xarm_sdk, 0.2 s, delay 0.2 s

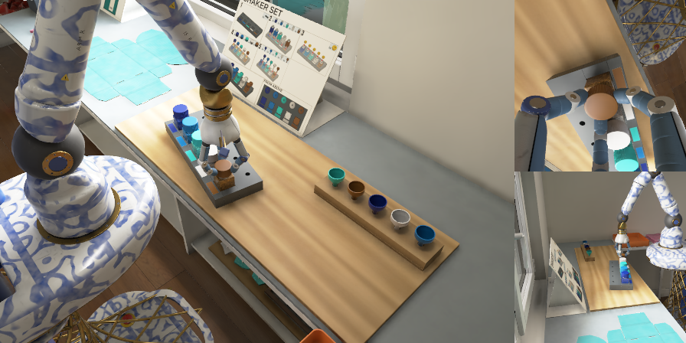R 385 -39 104, -1 0 -100, -47 88 0, 34, tips 0 -25 145, 23 13 146, -20 12 145. Base. Camera -40 -661 798, 47 55 -69, 75 -66 -2
arm.set_servo_cartesian([385.0, -39.5, 103.6, -180.0, -0.5, -151.8])
arm.set_gripper_position(203)
arm.move_thumb(0.0, -24.8, 145.1)
arm.move_index(22.8, 13.4, 145.7)
arm.move_middle(-20.1, 12.3, 145.2)
base.move(0.0, 0.0, 0.0)

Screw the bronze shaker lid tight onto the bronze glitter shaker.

arm.set_servo_cartesian([385.2, -42.0, 102.3, -179.4, -0.2, -196.4])
arm.set_gripper_position(111)
arm.move_thumb(0.0, 2.2, 131.1)
arm.move_index(-12.3, -8.6, 120.7)
arm.move_middle(11.9, -6.8, 122.1)
base.move(0.1, 0.0, 0.0)
